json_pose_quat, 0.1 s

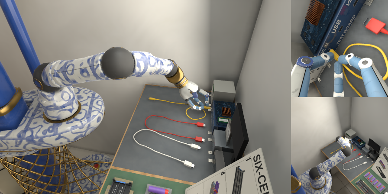R 692 16 39, 63 -21 -75, -71 23 -67, 9, tips 0 -21 147, 7 2 143, -8 2 143. Base. Camera 392 -667 651, 4 79 -62, 100 -8 -4
{"arm": {"position": [0.692, 0.016, 0.039], "rotation": [0.210, -0.549, 0.756, -0.288], "gripper": 0.009, "thumb": [0.000, -0.021, 0.147], "index": [0.007, 0.002, 0.143], "middle": [-0.008, 0.002, 0.143]}, "base": [0.000, 0.000, 0.000]}

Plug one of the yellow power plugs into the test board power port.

{"arm": {"position": [0.696, 0.014, 0.040], "rotation": [0.210, -0.549, 0.756, -0.289], "gripper": 0.000, "index": [-0.006, -0.001, 0.136], "middle": [0.004, -0.001, 0.137]}, "base": [0.000, 0.000, -0.001]}
